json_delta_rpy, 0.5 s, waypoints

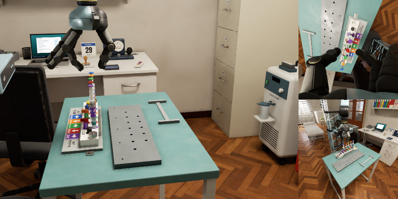R 472 -272 252, -2 -1 -100, -100 -10 2, 45, tips 0 -35 176, 30 122 160, 0 33 178, -30 125 157. Camera 394 -1228 466, 25 91 -34, 96 -27 -1

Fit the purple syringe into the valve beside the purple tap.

{"arm": {"position": {"x": 16.6, "y": 24.6, "z": 12.0}, "rotation": {"roll": 0.5, "pitch": -1.1, "yaw": 0.0}, "thumb": {"thumb_x": 0.0, "thumb_y": -0.2, "thumb_z": -0.1}, "index": {"index_x": 0.0, "index_y": 3.6, "index_z": -3.6}, "middle": {"middle_x": 0.0, "middle_y": 0.1, "middle_z": -0.1}, "ring": {"ring_x": 0.0, "ring_y": -0.5, "ring_z": 0.6}}}
